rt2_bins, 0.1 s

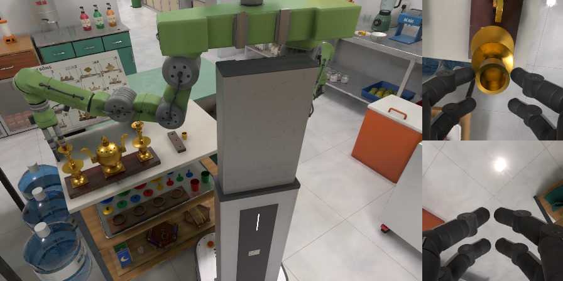R 387 -464 206, 22 -10 -97, 42 91 0, 3, tips 19 -10 146, 18 10 146, -18 10 147, -18 -10 147. L 199 699 254, -1 0 -100, -90 -43 1, 35, tips 19 25 147, 18 -26 146, -18 -26 147, -18 25 147. Base. Camera -758 266 901, 78 -14 -61, -20 -98 -3

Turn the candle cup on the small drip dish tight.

0 128 128 128 128 128 128 248 128 128 128 128 128 128 128 128 128 128 128 128 126 127 128 128 128 155 206 128 127 128 128 128 128 128 128 128 128 128 128 128 128 128
